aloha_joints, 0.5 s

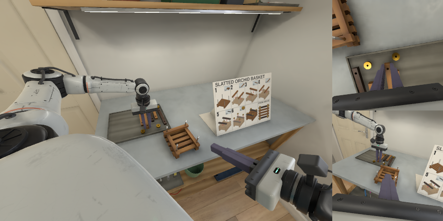R joints 92 43 -108 125 -123 12 -154, 395 75 181, 19 89 -42, 98 -21 0, 0. L joints 86 82 -102 105 85 -76 -96, 385 448 23, 0 0 -100, -87 50 0, 17. Torso joints 391. Base. Head 43 40. Camera 132 58 520, 56 52 -64, 68 -73 0
[1.508, 1.436, -1.772, 1.839, 1.490, -1.320, -1.679, 0.14, 1.603, 0.752, -1.881, 2.185, -2.141, 0.207, -2.693, 0.00, 0.391, 0.000, 0.000, 0.000, 0.751, 0.699]

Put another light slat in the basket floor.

[1.602, 1.438, -1.657, 1.895, 1.554, -1.515, -1.542, 0.00, 1.604, 0.752, -1.883, 2.184, -2.140, 0.205, -2.694, 0.00, 0.391, 0.000, 0.000, 0.000, 0.750, 0.699]
